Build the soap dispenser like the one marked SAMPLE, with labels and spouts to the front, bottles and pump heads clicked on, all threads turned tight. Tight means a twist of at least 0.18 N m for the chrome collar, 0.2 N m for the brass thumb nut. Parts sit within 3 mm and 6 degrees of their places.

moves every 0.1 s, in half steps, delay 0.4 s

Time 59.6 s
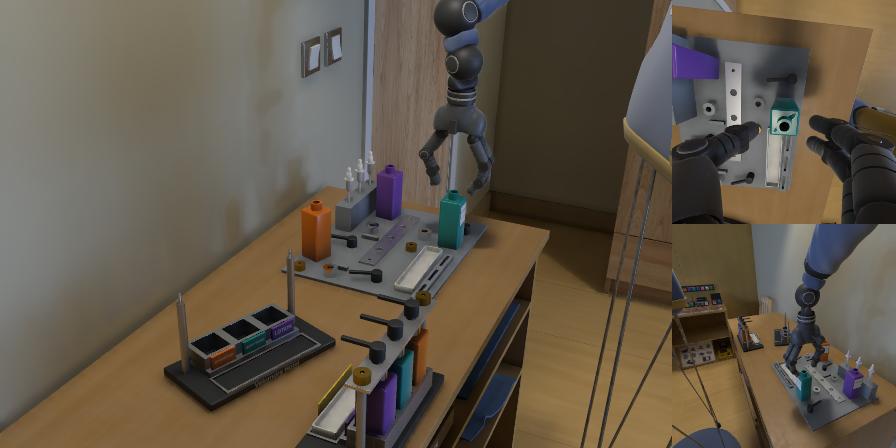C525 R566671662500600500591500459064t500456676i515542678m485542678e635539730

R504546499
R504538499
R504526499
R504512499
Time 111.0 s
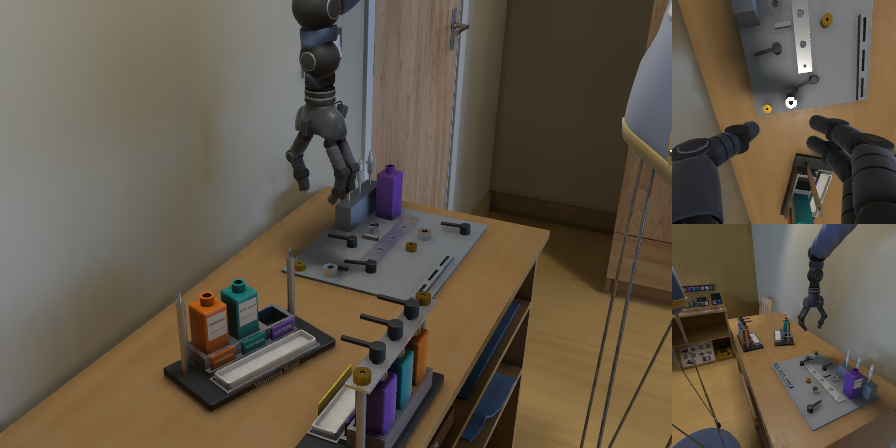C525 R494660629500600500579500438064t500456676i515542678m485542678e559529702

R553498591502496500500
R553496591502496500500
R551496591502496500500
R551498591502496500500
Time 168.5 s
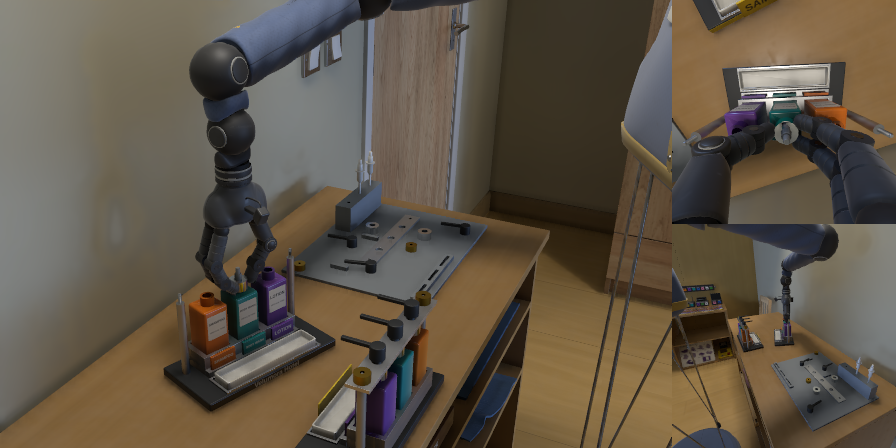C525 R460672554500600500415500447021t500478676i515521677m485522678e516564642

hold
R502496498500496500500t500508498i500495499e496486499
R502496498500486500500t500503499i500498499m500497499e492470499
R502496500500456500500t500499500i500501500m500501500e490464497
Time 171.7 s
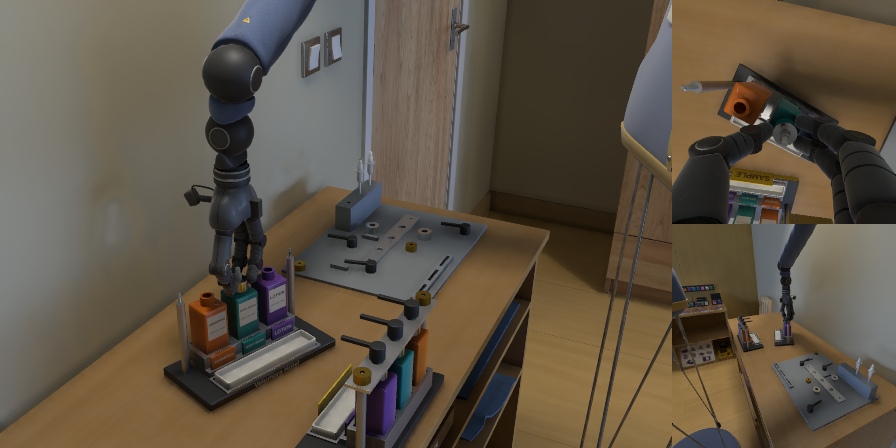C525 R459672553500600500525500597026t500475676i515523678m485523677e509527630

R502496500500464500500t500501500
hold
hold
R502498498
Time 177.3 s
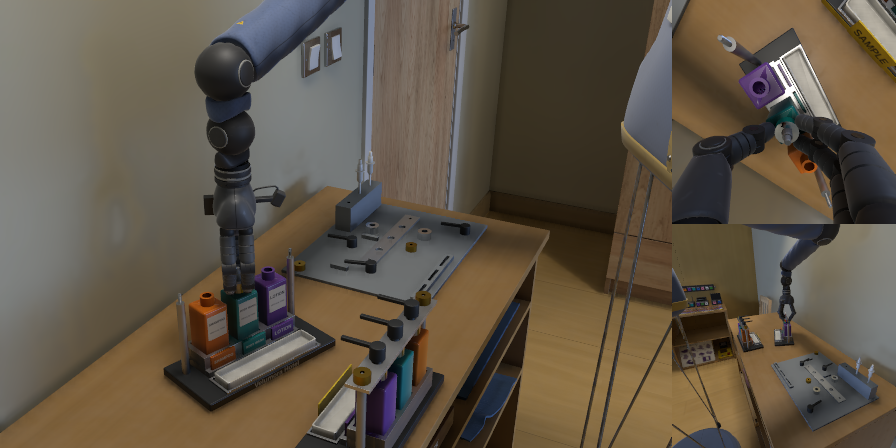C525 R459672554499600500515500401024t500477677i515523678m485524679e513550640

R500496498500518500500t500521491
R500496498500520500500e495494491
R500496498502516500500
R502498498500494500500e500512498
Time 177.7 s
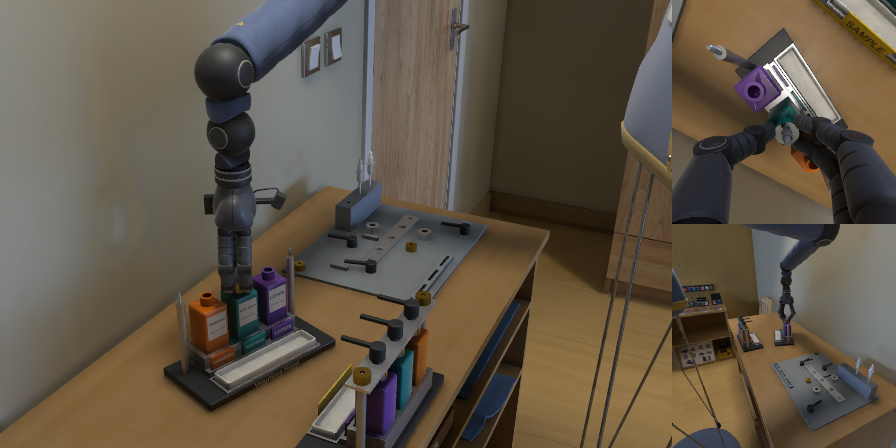C525 R459672554500600500504500400020t500479676i515521677m485522678e513551641

hold
hold
hold
hold
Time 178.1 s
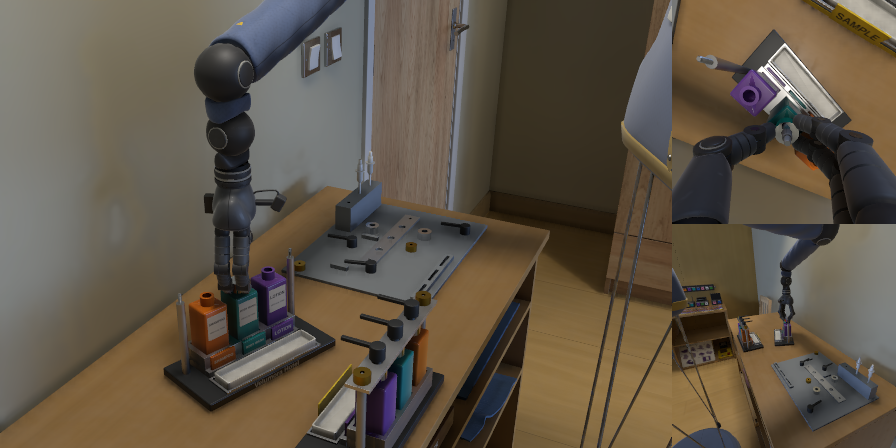C525 R459672554500600501494501400019t500479676i515521677m485521678e512550640

Rt500514494i500489496m500488496
R502496498t500503499i500497499m500497499
Rt500499500i500501500m500501500
Rt500498500i500502500m500502500
Rt500498500i500503500m500503500
Rt500498500m500502500
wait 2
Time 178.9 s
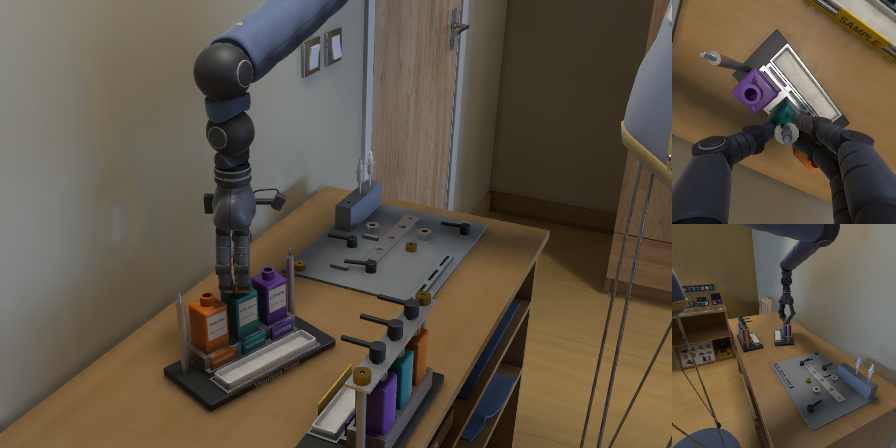C525 R459672554500600500498500400024t500477676i515522678m485523678e513551641

hold
R502496498e498492498
R502488498e493478491
R502468498e495462495
R504446503e499458506
R508426513t500499500e505446519
R515420533e511426532
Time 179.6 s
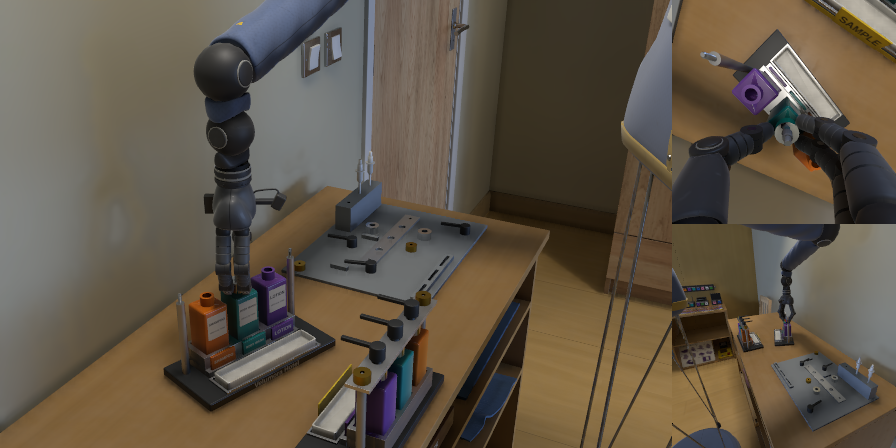C525 R459672554500600500498500400028t500475676i515525678m485525678e513550641

R529446563t500499500e524442554
R538476587t500499500i500501500
R540492599500498498500
R540500599
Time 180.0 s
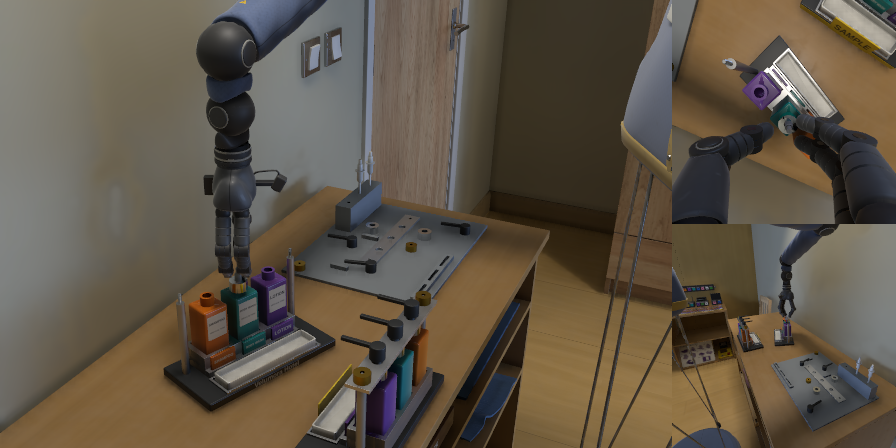C525 R460662556500600500498500400028t500475676i515525678m485525678e513540643

R540500597e550496582
R542498595500498500500
R542496595
R542498597
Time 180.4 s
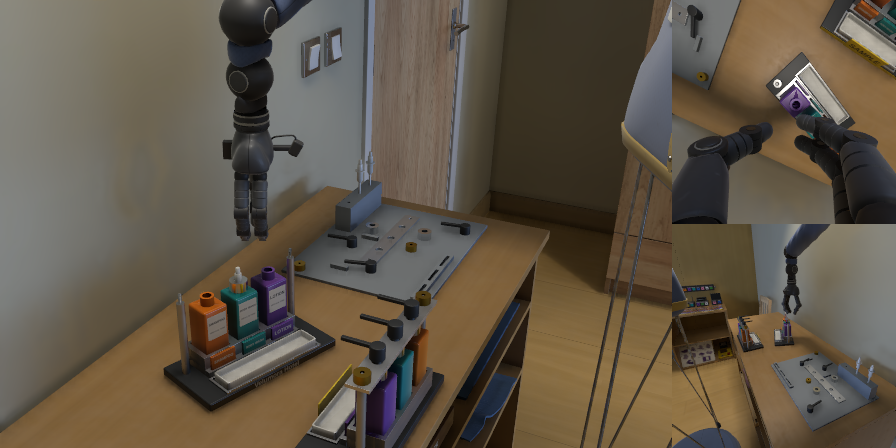C525 R467655573500600500498500400029t500474676i515525678m485525678e521531659

R538498597e562498570
R540498597502498498500
R540496595
R540496597
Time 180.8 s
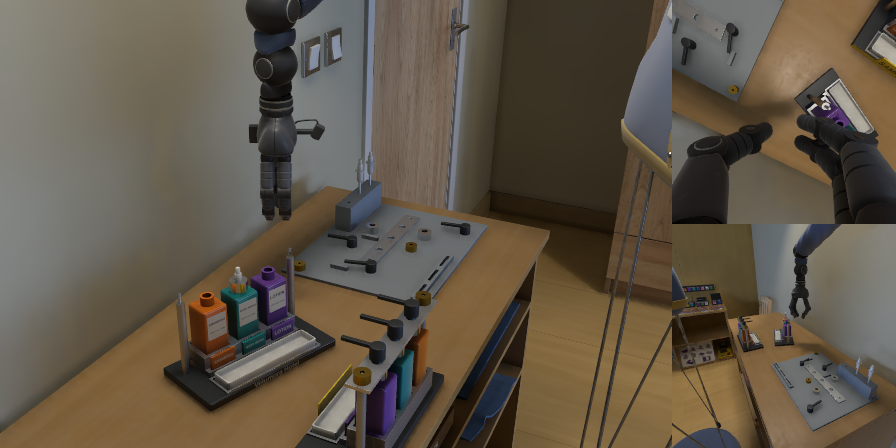C525 R475655595500600500500500400030t500473676i515526678m485525678e534531678

R540498597500498500500e577502564
R540498597e575500556
R540496597
R540496597502500500500
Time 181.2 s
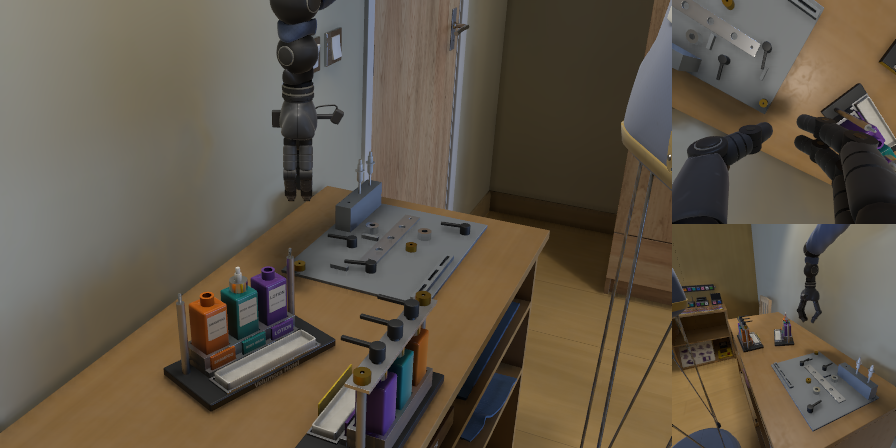C525 R484655617500600500500500400030t500473676i515526678m485525678e549530694

R540498597502498500500
R538496597
R538498597e577504538
R538496595
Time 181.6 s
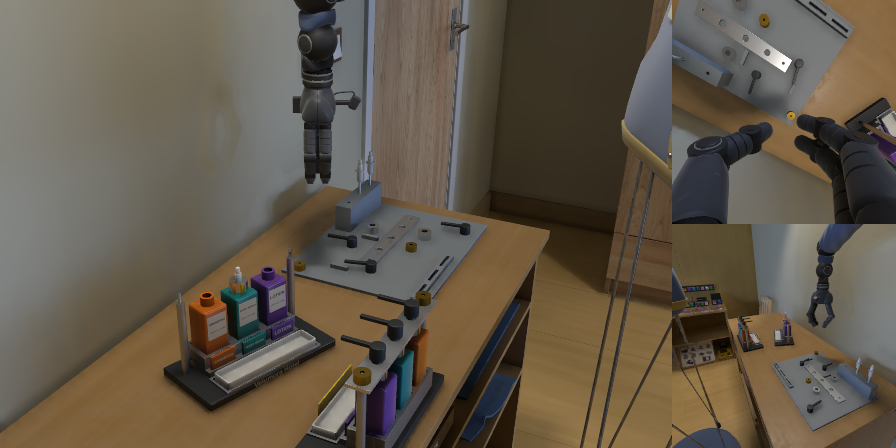C525 R492655640500600500501500400030t500473676i515526678m485525678e567530708

R538496595502498500500
R540496597
R540498595
R538504595
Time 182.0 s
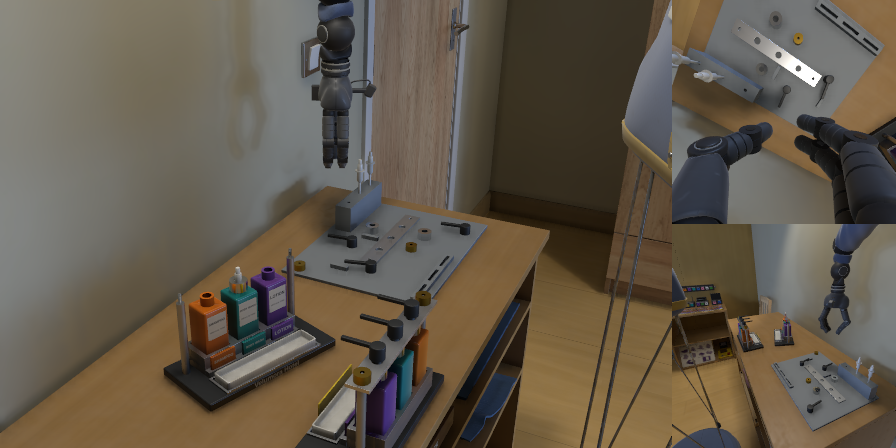C525 R501655662500600500502500400030t500473676i515526678m485525678e585532718

R532524584502498500500
R527542565
R517544535
R505534509
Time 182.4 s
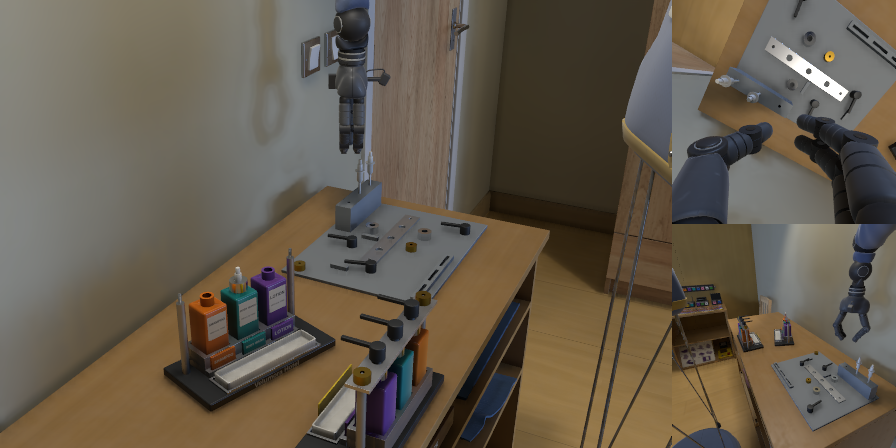C525 R510655684500600500503500400030t500473676i515526678m485525678e603534725

R502518498
R502504498
hold
hold
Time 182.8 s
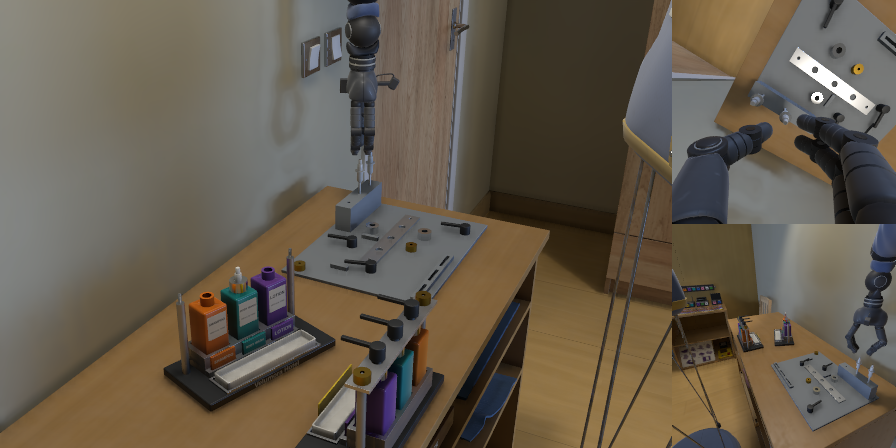C525 R515663699500600500504500400030t500473676i515526678m485525678e611537727

hold
hold
R503510496
R503524496
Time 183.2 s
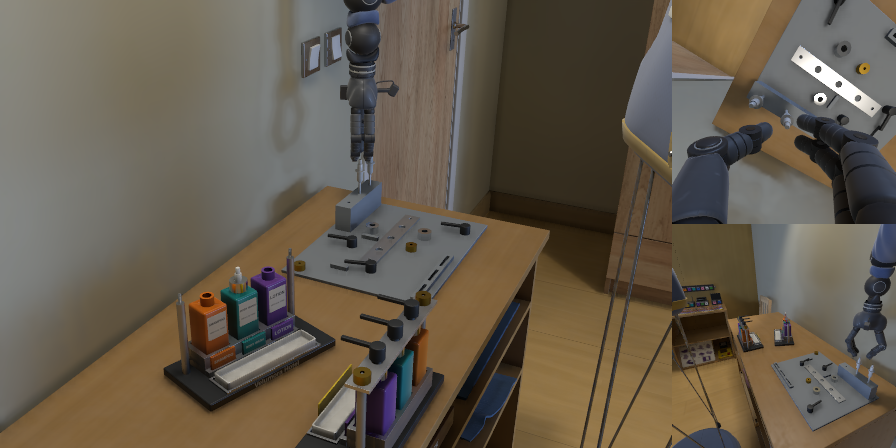C525 R515666699500600501504501400030t500473676i515526678m485525678e611537727

R503534496
R503538496498498500500
R503532496
R502520498
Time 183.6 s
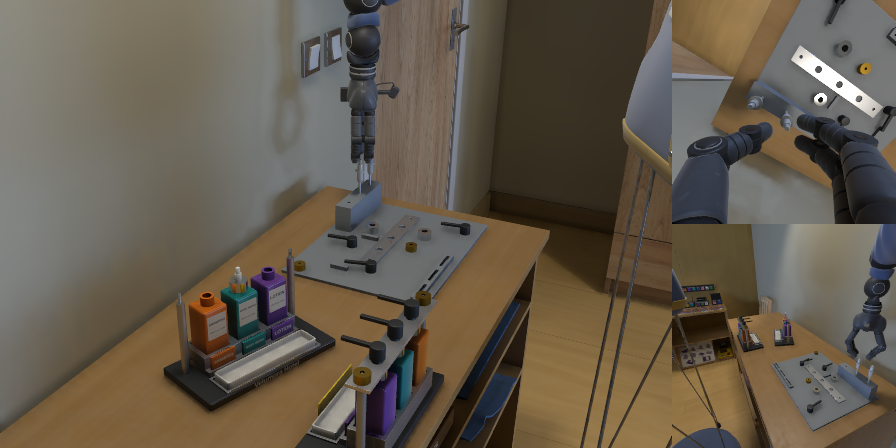C525 R515668699500600501504501400030t500473676i515526678m485525678e610538727

R504508499
R504500499
hold
hold
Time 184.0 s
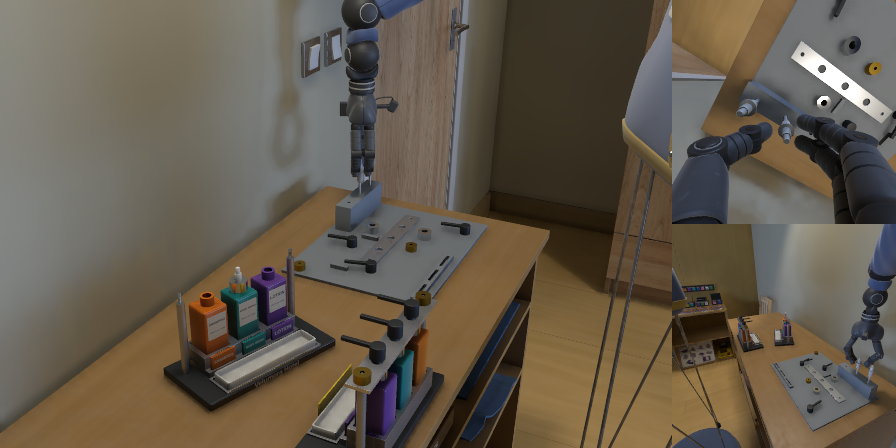C525 R515677699500600500505500400030t500473676i515526678m485525678e607539726

Rt500504500i500496500m500495500
hold
Rt500504500i500496500m500495500
Rt500504500i500496500m500495500
Rt500504500i500496500m500495500
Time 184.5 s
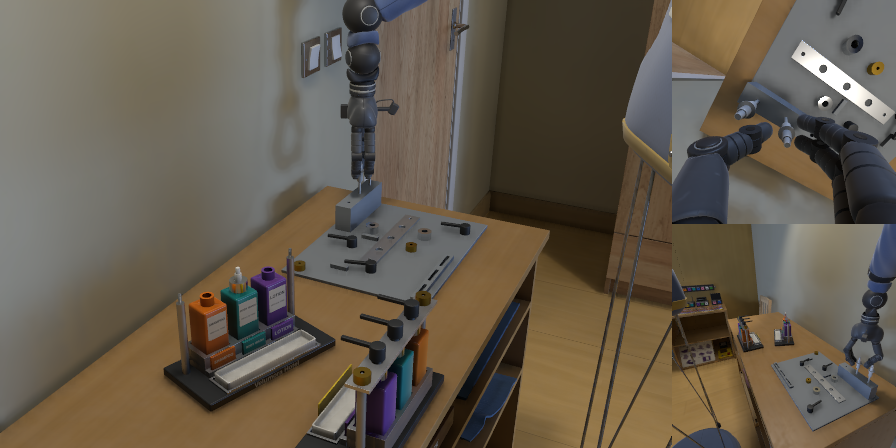C525 R515678699500600500505500400030t500473676i515526678m485525678e607539726

Rt500504500i500496500m500495500
Rt500501500i500496500m500499499
Rt500499500i500496500m500500499
Ri500496500
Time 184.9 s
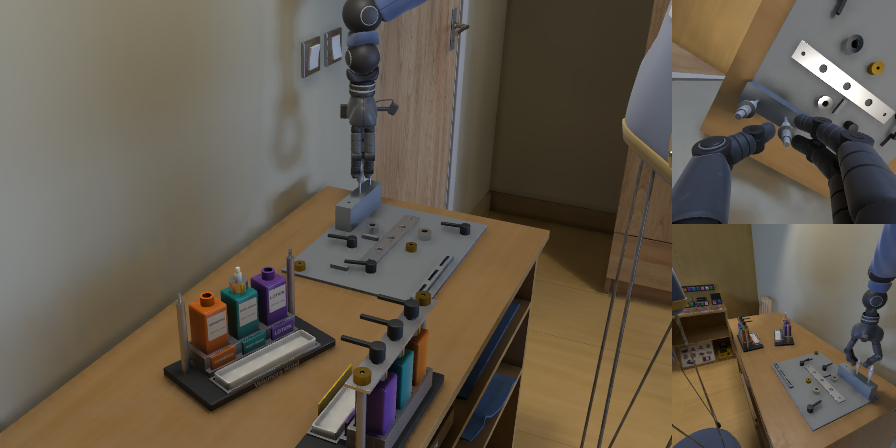C525 R515678699500600500505500400020t500478676i515521678m485520678e607539726

Ri500496500
Ri500496500
Ri500495500
Rt500503499i500499500m500499500
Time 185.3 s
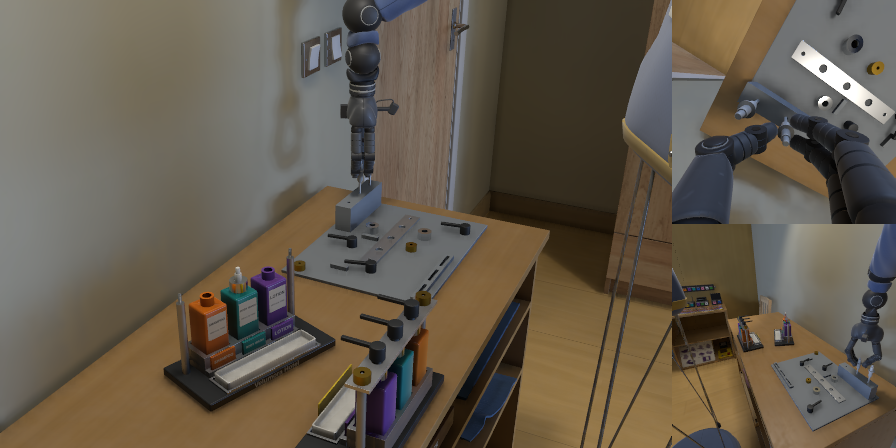C525 R515677699500600500505500400015t500480677i515517678m485518678e607539726

Rt500504499i500500499m500498500
hold
Ri500498499
Rm500498499
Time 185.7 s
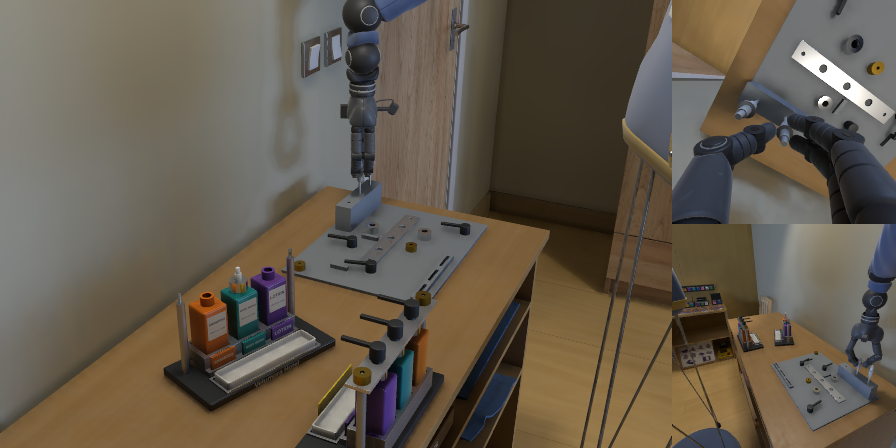C525 R515677699500600500505500400015t500478677i515513678m485518678e607539726

Rt500503499i500497499m500497499
Ri500497499
R502486498
R502466498
R503446496
R503436496
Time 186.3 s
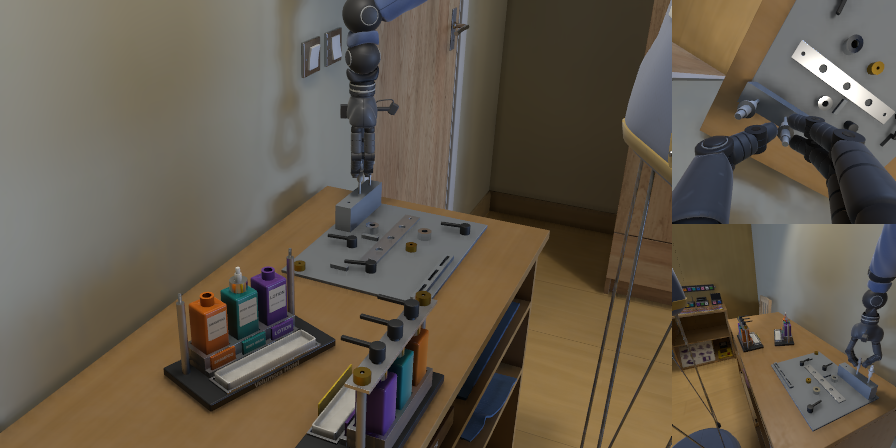C525 R515678699500600500505500400013t500480676i515514678m485517678e607539726

R498434490500498500500
R493434479500496498500t500504499i500497499m500497499
R482444455500494498500i500496499
R469464425500490500500t500505499m500496499
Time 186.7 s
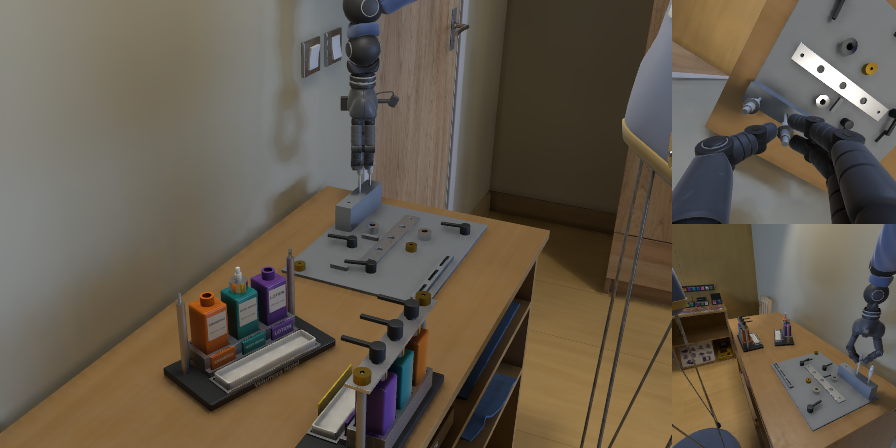C525 R515671699500600500505500400013t500480676i515514678m485517678e610538726

R462478405500488500500t500504499m500497499
R459482399500488498500t500503499i500498499
R460482401500488498500
R462482401500486500500
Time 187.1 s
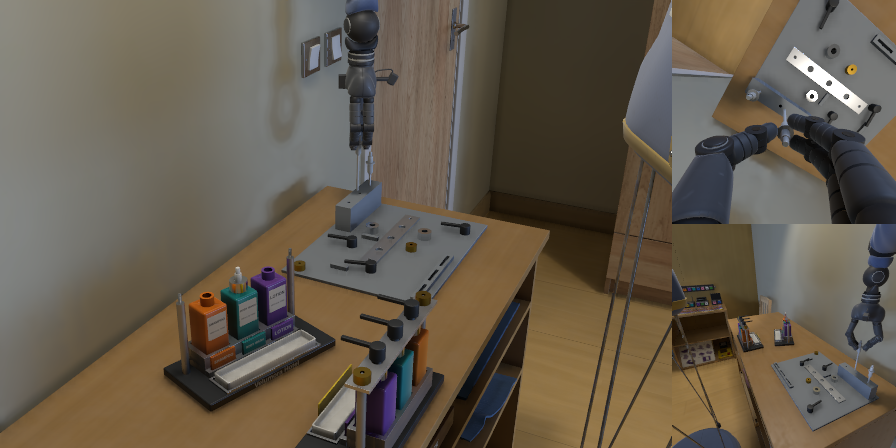C525 R513658694500600500508500400012t500480676i515514678m485517678e610537726

R462482401498486500500i500497499
R460482401498488500500
R461482399500488500500
R462482401500488500500
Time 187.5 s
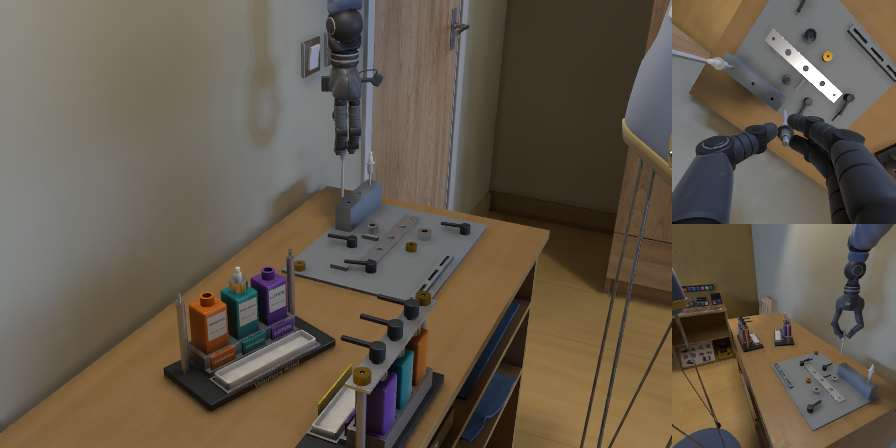C525 R504654673500600501517500401012t500480677i515514678m485517678e594536722

R460482401498488500500
R460482401498486500500
R460482401500486502500
R460482403500488502500
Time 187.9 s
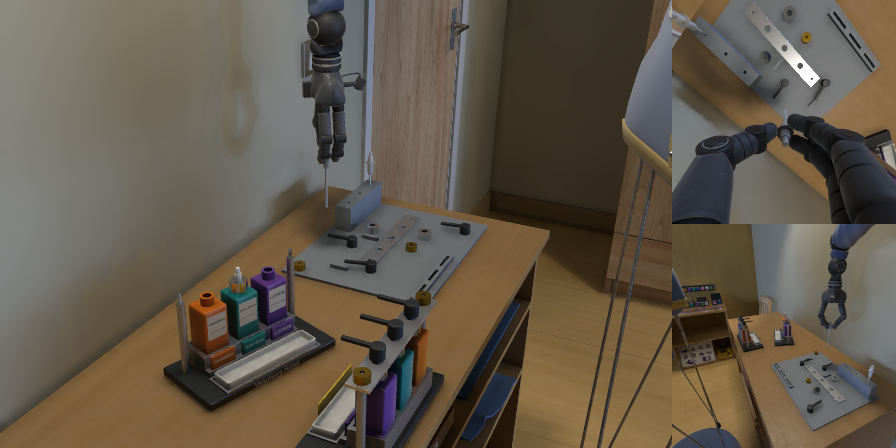C525 R495651651500600500527500404012t500480677i515513678m485517678e576536713

R460482401500488500500
R462482403500488500500
R460482401500488502500
R460482401500488502500
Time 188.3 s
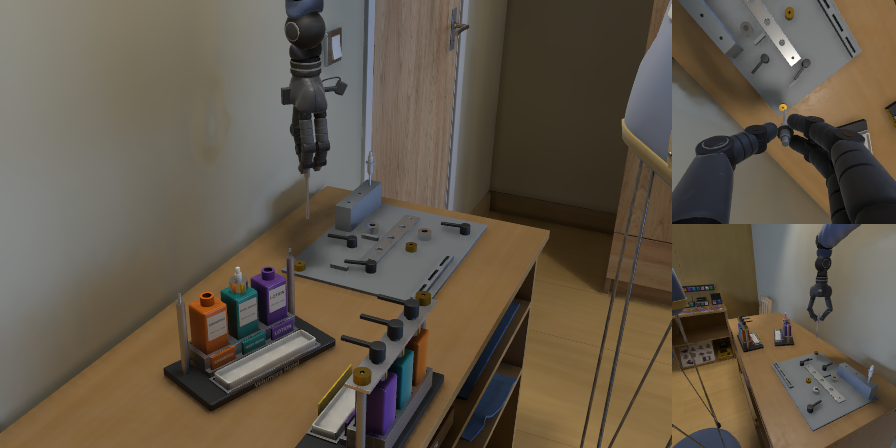C525 R485648629500600500536500407012t500480677i515513678m485517678e559535702

R462482403500488500500
R460480401500486500500
R460482401500486502500e433384397
R460482401500488502500e435372391
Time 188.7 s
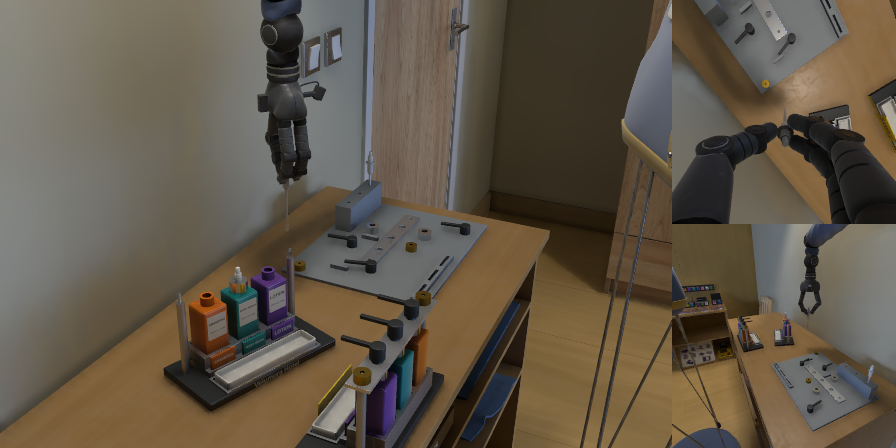C525 R475644608500600500545500411012t500480677i515513678m485517678e542535688

R455480396500488502500e442422390
R461484397500486500500t500504498e452468400
R460478403498486500500e458462401
R460482405500488500500t500504499e460474401
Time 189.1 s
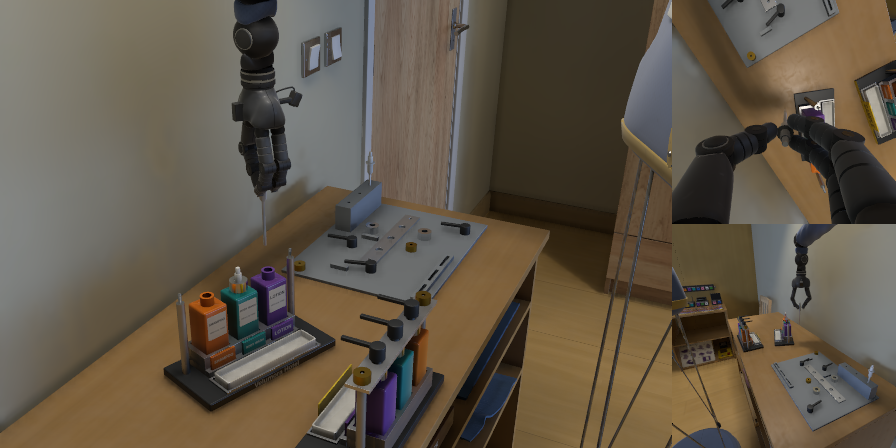C525 R467641587501600500553500415012t500480677i515513678m485517678e528528670

R460484403500488502500t500503499e462496401
R462488401500488502500e468504406
R469500421500490502500
R484516455500494502500
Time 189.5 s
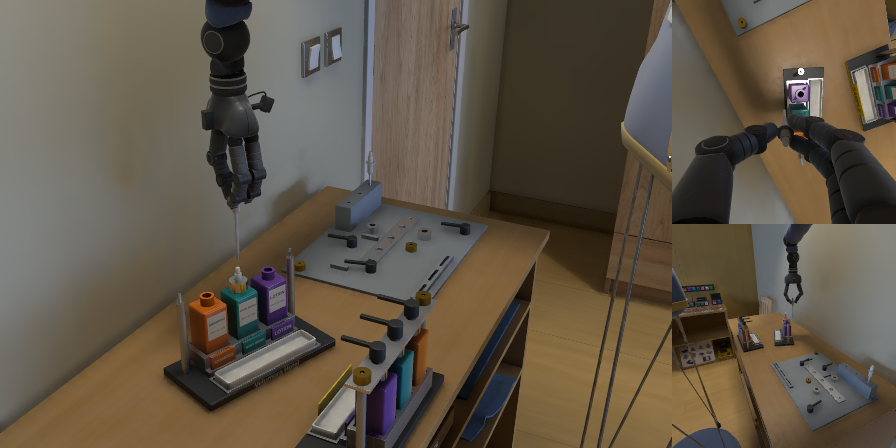C525 R457638564501600500562499421012t500481676i515513678m485517678e516513646

R494520483t500504499m500496499
R503512496m500497499
R504502501t500503499
hold
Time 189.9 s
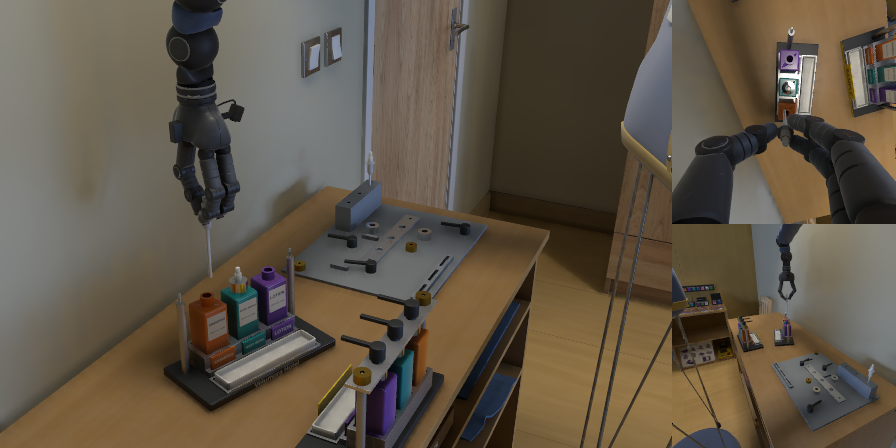C525 R448636545501600500568500427012t500480676i515513678m485517678e509512626

hold
hold
hold
R502498498
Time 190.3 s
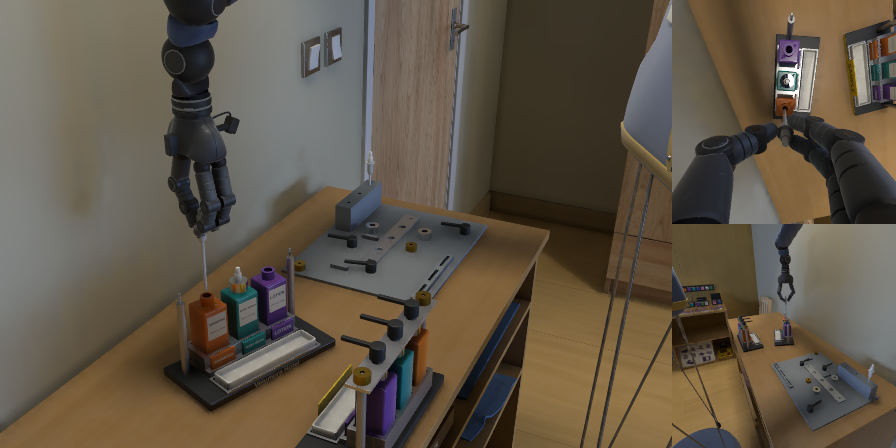C525 R447639543500600500569500428012t500480676i515513678m485517678e508515624

hold
hold
hold
hold
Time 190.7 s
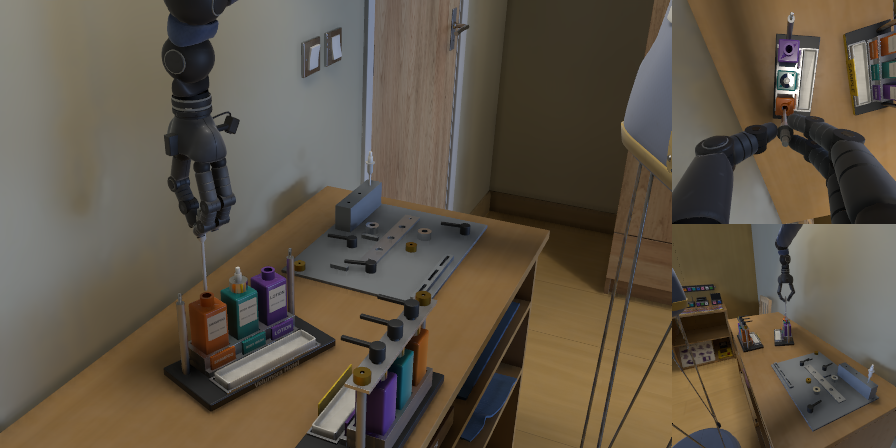C525 R447639542500600500569500428012t500480676i515513678m485517678e508515624

hold
R504512499
R506530499500498500500
R504544499
R503550496
R503552496e492536485
R502550498e494532487
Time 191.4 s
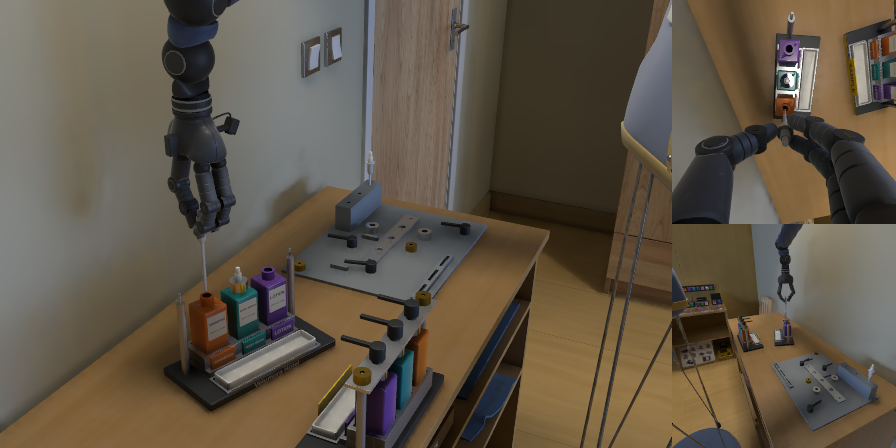C525 R447641542500600500569500428012t500480676i515513678m485517678e508516624

R504552499
R504552499
R500540498
R502528498
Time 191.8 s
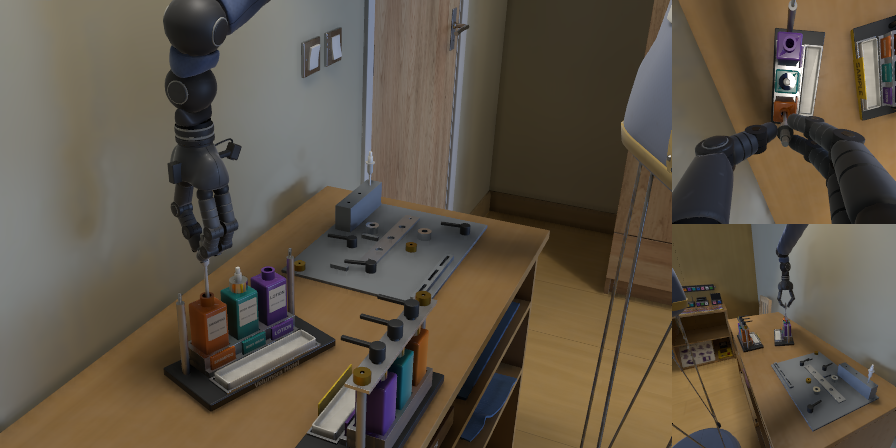C525 R447652542501600500570500428012t500480676i515513678m485517678e507522622

R504512499
R502500498
hold
hold
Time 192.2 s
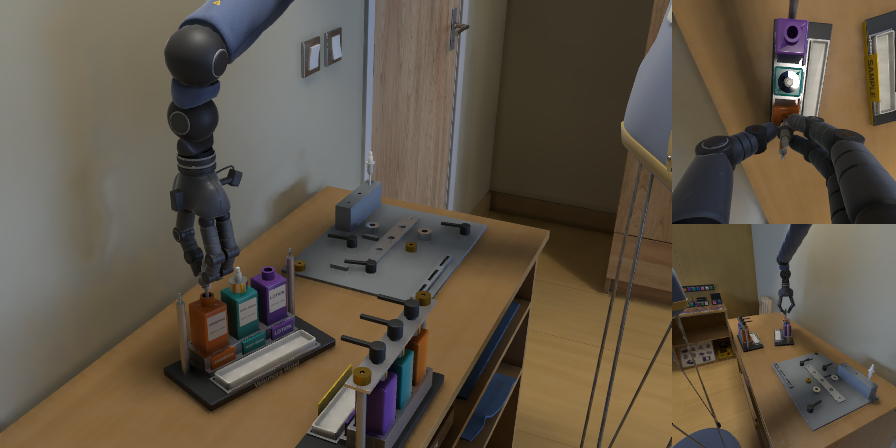C525 R447663543501600500570500428012t500480676i515513678m485517678e506529621

hold
R502502498
R502506498
R502508498
R502508498
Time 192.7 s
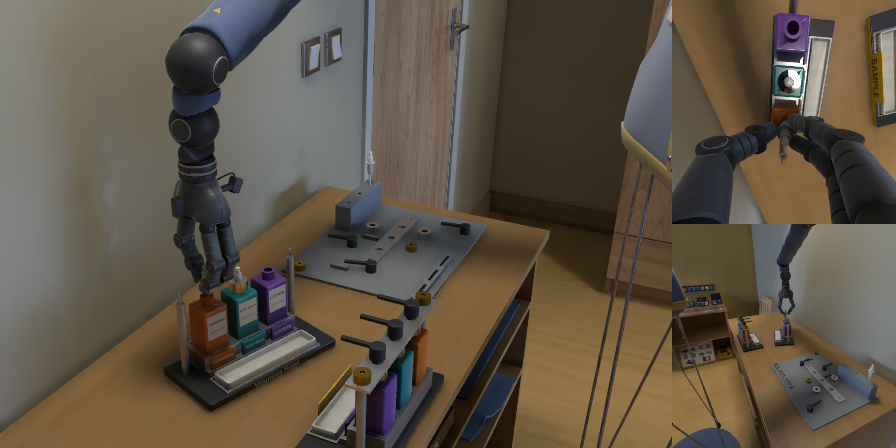C525 R447665543500600500570500428012t500480676i515513678m485517678e506531621

R504508499
R502506498
R502506498
R502508498
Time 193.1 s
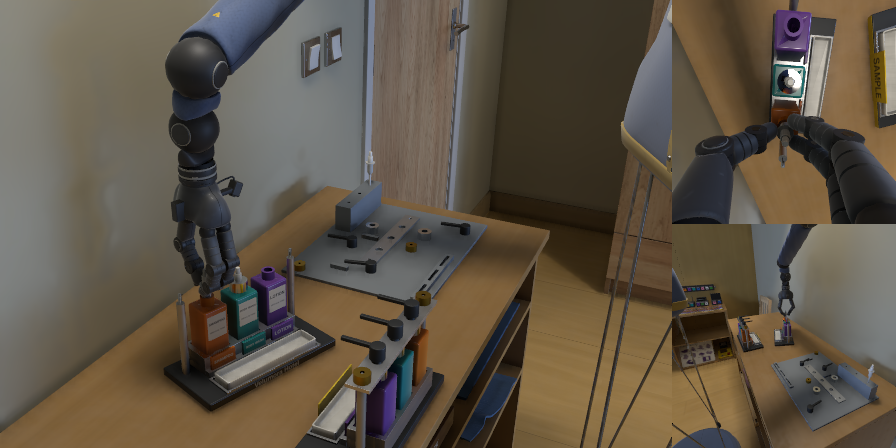C525 R447667543500600500570500428012t500480676i515513678m485517678e506532620

R502508498
R502506498
R502506498
R502508498
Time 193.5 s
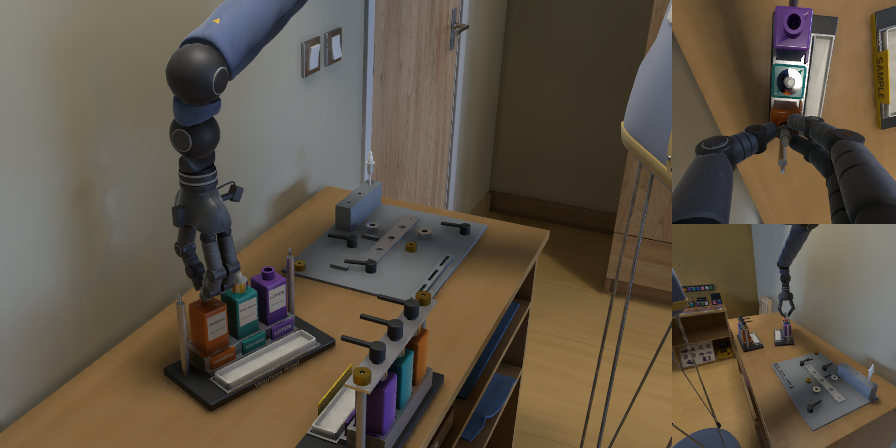C525 R448670543500600500570500428012t500480676i515513678m485517678e506533620

R502496498
Rt500504499i500497499m500496499
hold
hold
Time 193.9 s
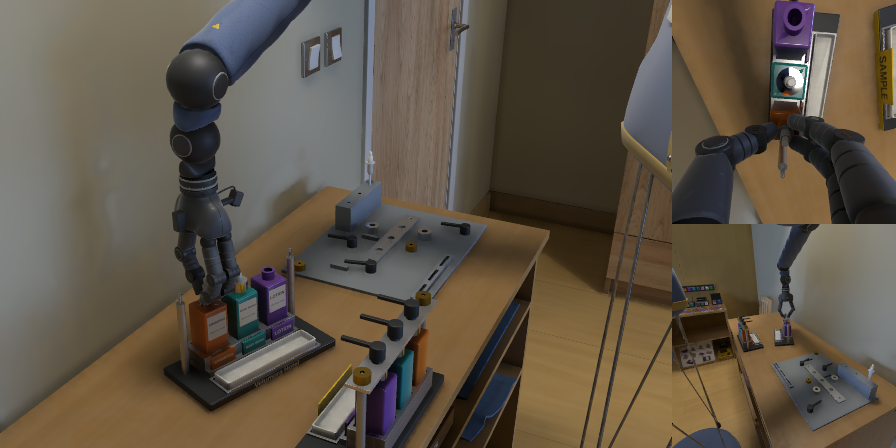C525 R447671542500600500570500428012t500480676i515513678m485517677e506535620

hold
hold
Rt500503499m500497499
Rt500501500i500499500m500499500
Rt500499500i500501500m500501500
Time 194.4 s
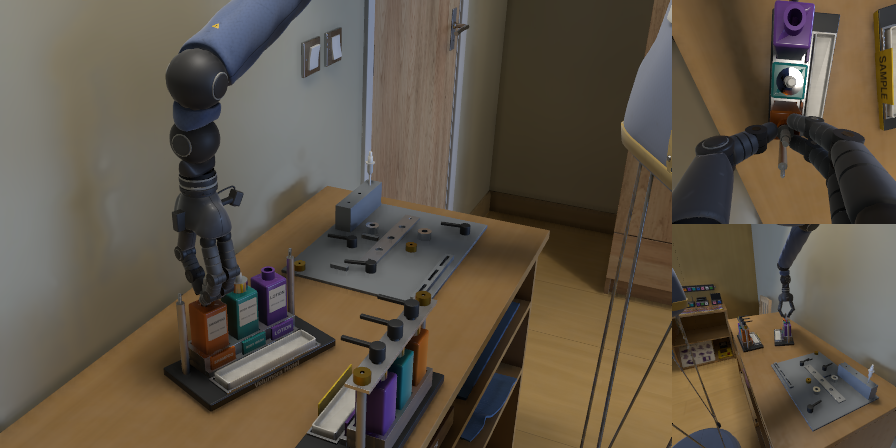C525 R447671542500600500570500428012t500481677i515513678m485517678e506535620

R502496498t500498500i500502500m500502500
Rt500497500i500503500m500503500
Rt500496500i500504500m500504500
Rt500491500i500513500m500510500
Rt500494500m500508500
Rt500496500
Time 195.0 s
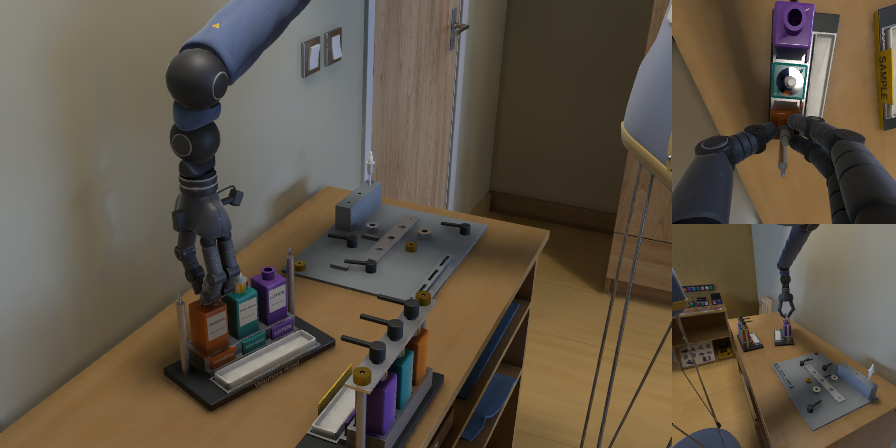C525 R447671543500600500570500428015t500479677i515514678m485518678e506535620

hold
hold
hold
R502494498
